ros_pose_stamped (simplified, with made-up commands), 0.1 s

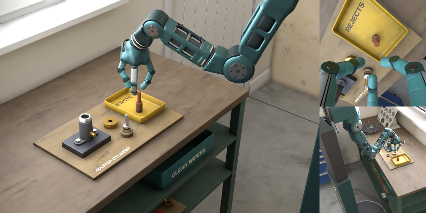R 504 75 131, 0 0 -100, -99 12 0, 33, tips 0 -25 152, 22 13 152, -21 12 152. Base. Camera -173 1355 979, 35 -77 -54, -90 -43 2
pose: {position: {x: 0.5035, y: 0.0748, z: 0.1312}, orientation: {x: -0.663, y: 0.749, z: 0.000, w: 0.003}}
gripper: {position: 0.0333}
thumb: {thumb_x: 0.0000, thumb_y: -0.0248, thumb_z: 0.1522}
index: {index_x: 0.0219, index_y: 0.0126, index_z: 0.1519}
middle: {middle_x: -0.0214, middle_y: 0.0124, middle_z: 0.1523}
base: {forward: 0.0000, left: 0.0000, turn_left: 0.000}

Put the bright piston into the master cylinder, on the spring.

pose: {position: {x: 0.4944, y: 0.1215, z: 0.1302}, orientation: {x: -0.662, y: 0.750, z: 0.001, w: 0.003}}
gripper: {position: 0.0335}
thumb: {thumb_x: 0.0000, thumb_y: -0.0249, thumb_z: 0.1522}
index: {index_x: 0.0227, index_y: 0.0129, index_z: 0.1519}
middle: {middle_x: -0.0216, middle_y: 0.0123, middle_z: 0.1522}
